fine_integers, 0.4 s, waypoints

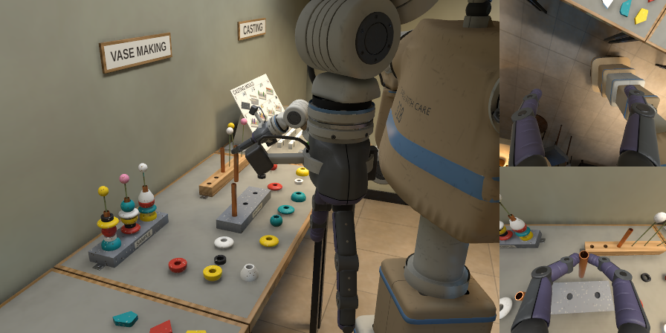R 420 -497 193, 72 -39 -57, -47 -88 1, 8, tips 0 -11 145, 0 13 146. L 323 368 371, 0 0 -100, 0 -100 0, 126, tips 0 75 146, 0 -74 147. Base. Camera 418 744 640, -3 -93 -38, -100 3 -1
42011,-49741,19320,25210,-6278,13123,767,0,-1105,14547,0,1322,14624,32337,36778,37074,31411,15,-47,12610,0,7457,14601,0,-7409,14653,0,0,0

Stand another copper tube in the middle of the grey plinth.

39906,-45159,16405,25666,-5474,13372,0,0,1358,13140,0,-2352,12358,32310,36819,37073,31409,15,-26,12610,0,7458,14600,0,-7410,14652,1,24,2
